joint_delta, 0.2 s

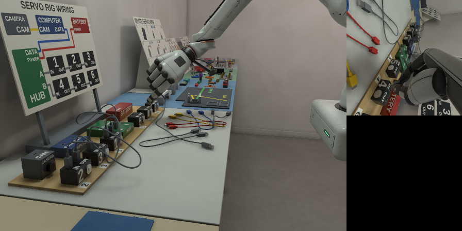R joints 35 43 90 -90 -70 15, 725 -220 100, 71 -4 -70, 6 100 0, 0, tips 34 60 175, 31 87 179, 8 53 98, -14 52 85, -30 52 79. Torso joints 584. Base. Camera 397 857 344, 21 -94 -28, -97 -22 1

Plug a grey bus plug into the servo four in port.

R482469540510585524500t499514495i499485495r500499501l501500500 B500500500
